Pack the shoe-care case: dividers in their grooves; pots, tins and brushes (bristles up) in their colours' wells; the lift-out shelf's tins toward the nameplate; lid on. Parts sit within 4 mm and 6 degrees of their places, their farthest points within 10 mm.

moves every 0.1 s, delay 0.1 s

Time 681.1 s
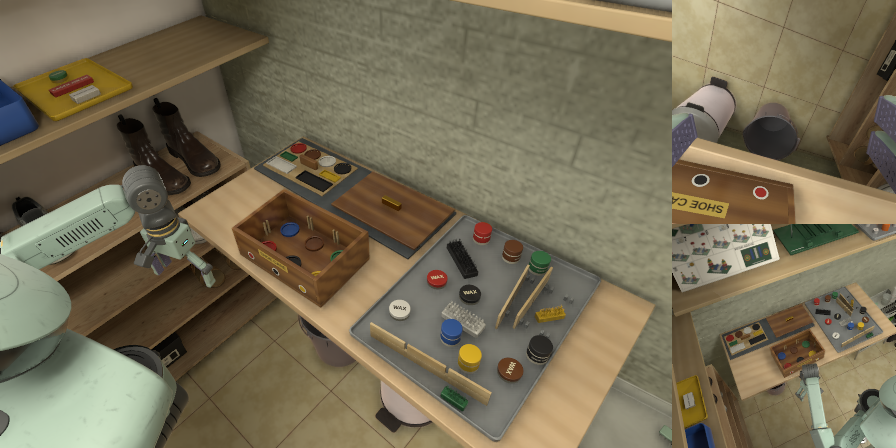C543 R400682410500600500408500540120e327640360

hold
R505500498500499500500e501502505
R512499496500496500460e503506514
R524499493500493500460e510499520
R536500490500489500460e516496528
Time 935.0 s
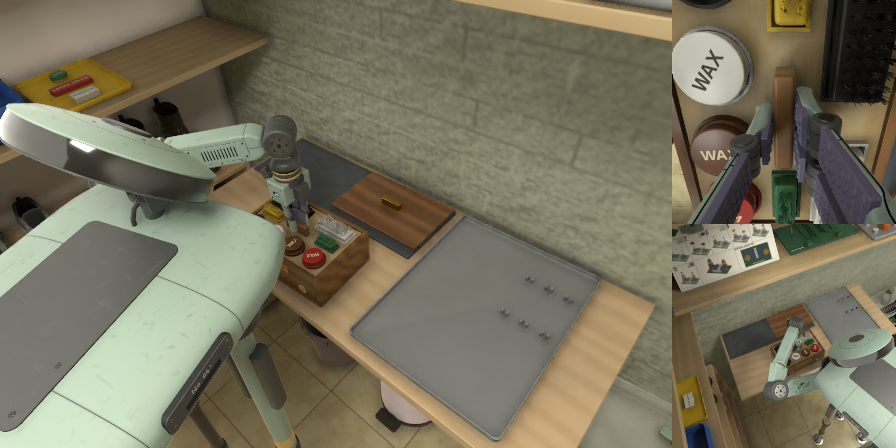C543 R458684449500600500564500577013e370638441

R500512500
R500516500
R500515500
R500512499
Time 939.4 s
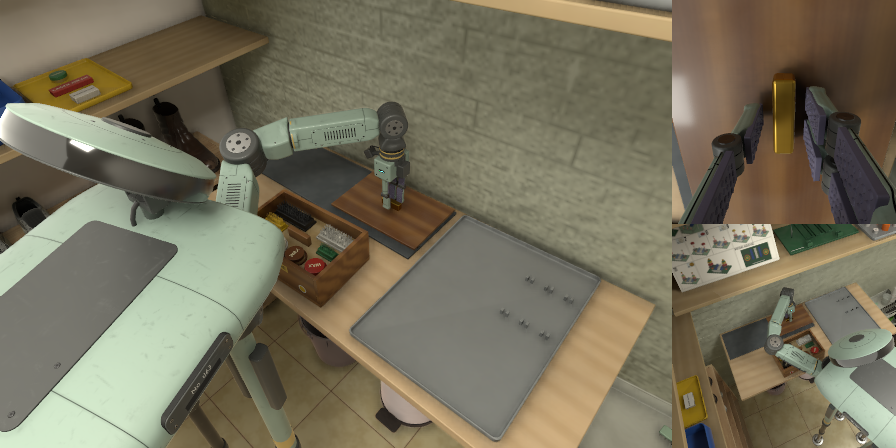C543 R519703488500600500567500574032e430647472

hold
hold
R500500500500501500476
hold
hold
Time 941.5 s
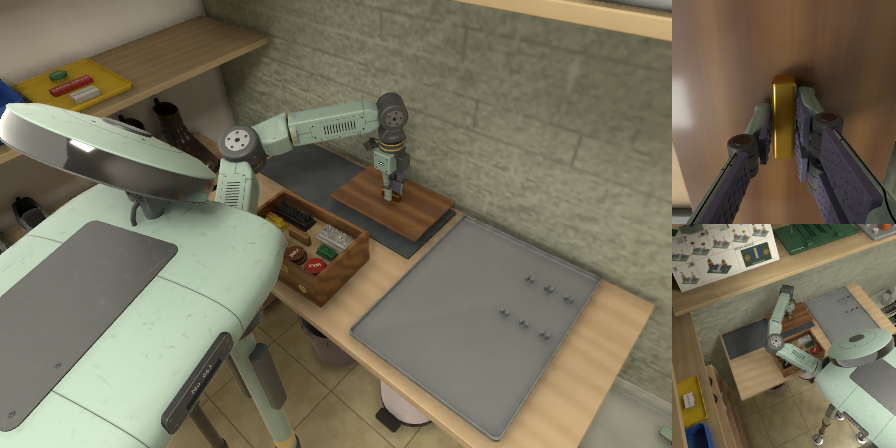C543 R519694488500600500567500574016e431643471

R498455498
R485462490e489485493
R470470482500499500500
R460481476
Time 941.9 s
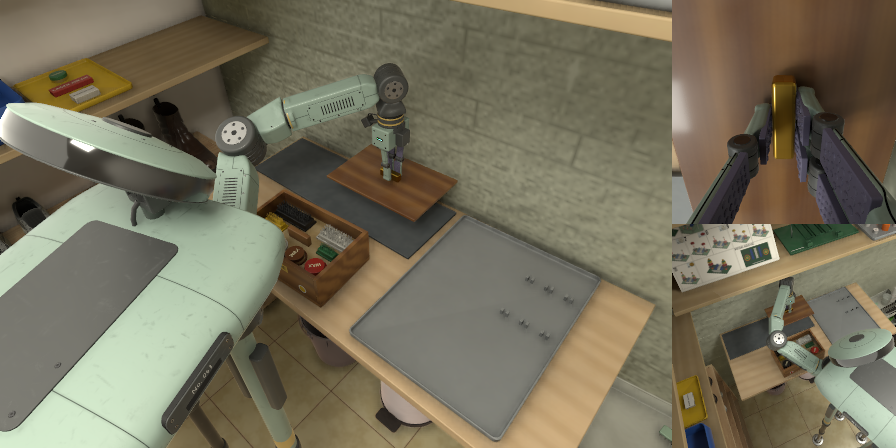C543 R517676486500600500567500574016e430636467

R455489472500499500500
R453495470500499501500
R452497470499499501500
R452499470499499501500e453503486
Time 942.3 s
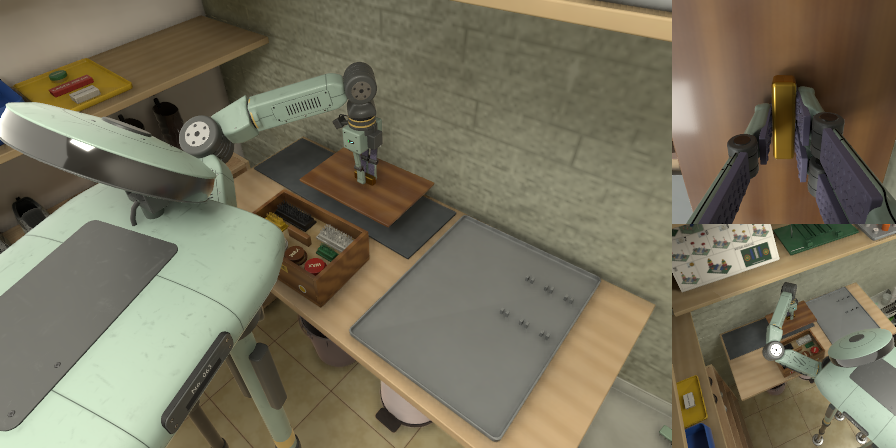C543 R499671475501600501566499575016e411632463

R453500471e455507485
R453499471499499501500e456507483
R453499470
R453500470499499500500
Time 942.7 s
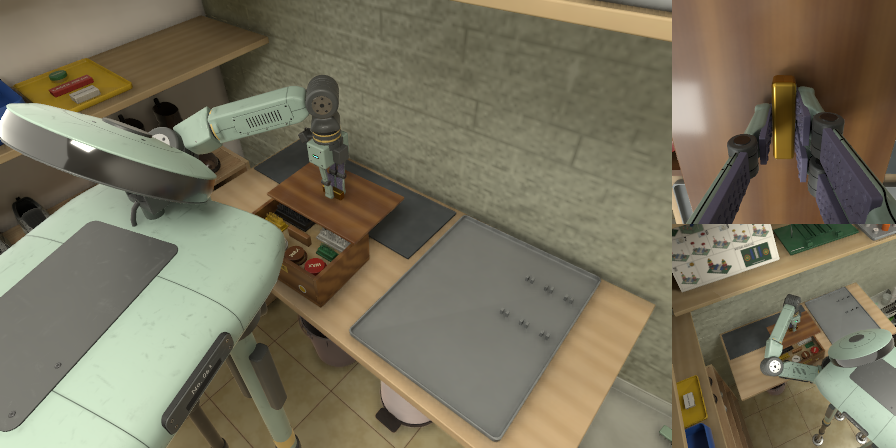C543 R479671463500600501565499576016e392633456

R456503472499499500500
R466512479499499501500
R477520486
R490519493e488515498
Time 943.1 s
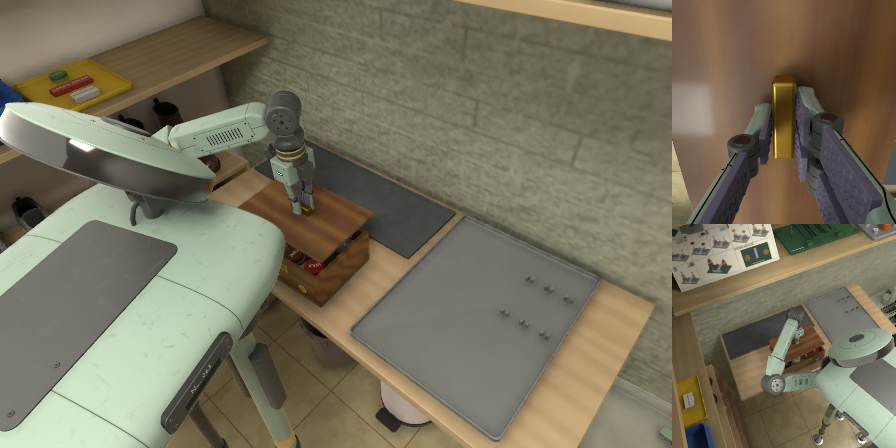C543 R461673451500600501564499577016e375638446

R496514497
R499506499
hold
hold
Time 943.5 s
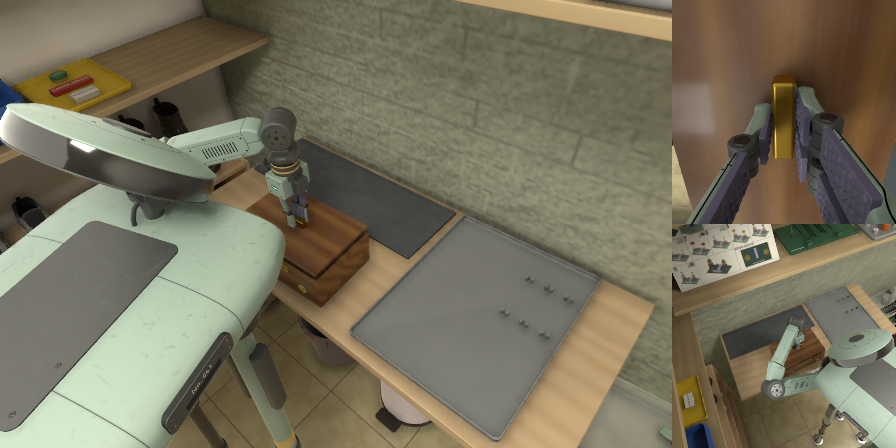C543 R458679449500600500564500577016e371643446

R501501500500499500500
R501504500
R500505500
R500505500
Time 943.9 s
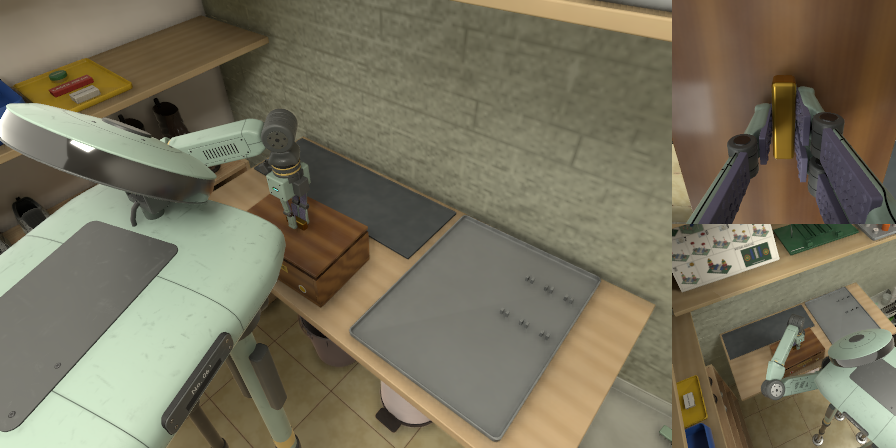C543 R458681449500600500563500577016e371643446

R500505500
R500504500
R500502500
hold
hold
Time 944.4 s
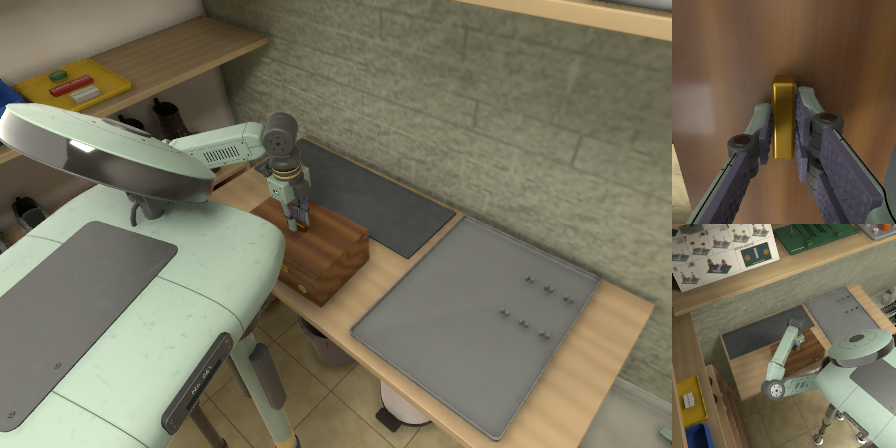C543 R458682449500600500563500577016e371644446

R500503500500500500510
hold
hold
hold
hold
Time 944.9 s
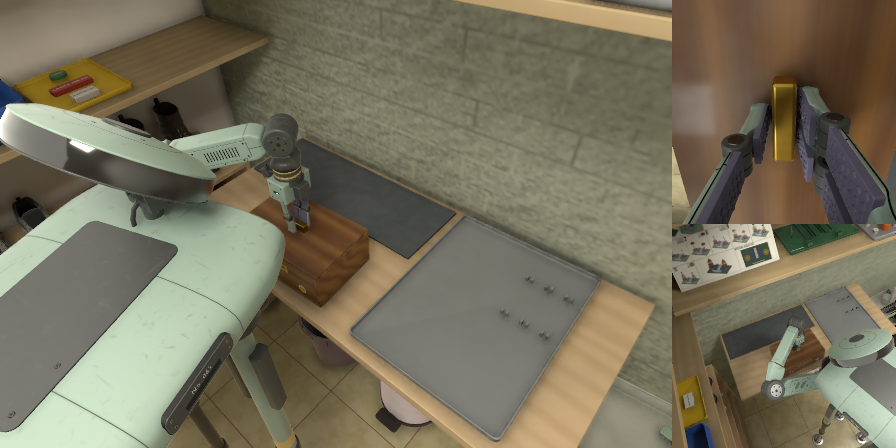C543 R458683449500600500563500577025e371644446

hold
R500496500
R500489500
R500478498
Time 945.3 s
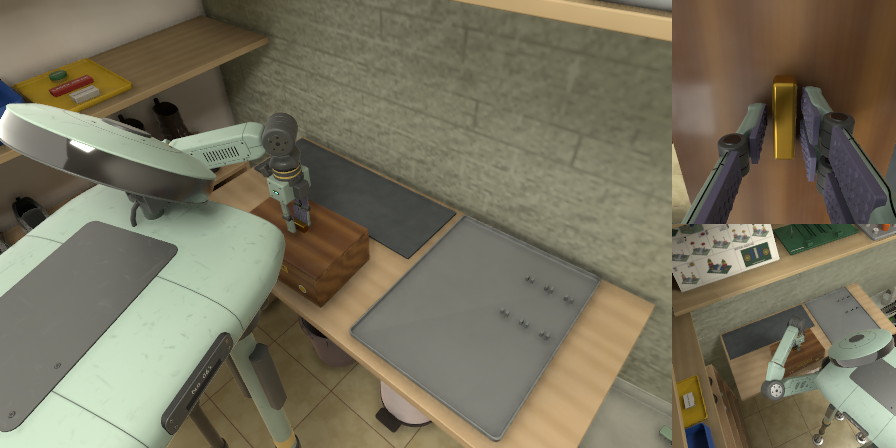C543 R458682449500600500563500577026e371644446

R499467496
R494466488
R489474475e493492489
R487483471500500500540
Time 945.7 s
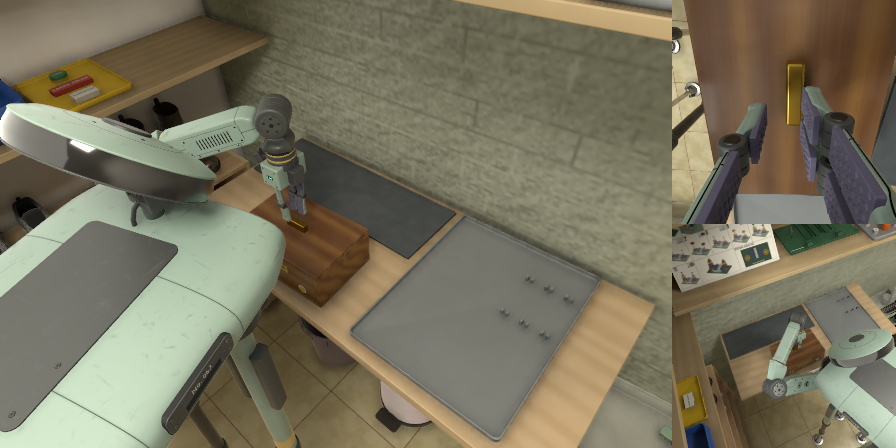C543 R457669446500600500563500577026e372638443

R489491476500500500540
R493497485499500500540
R497500494499500500540
R500500499499500500534
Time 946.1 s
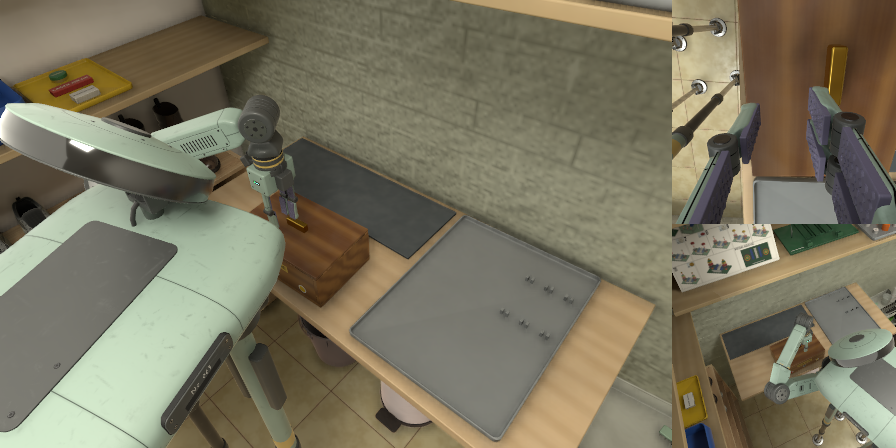C543 R453666437500600501564499577040e369637439

R500500500
hold
hold
hold
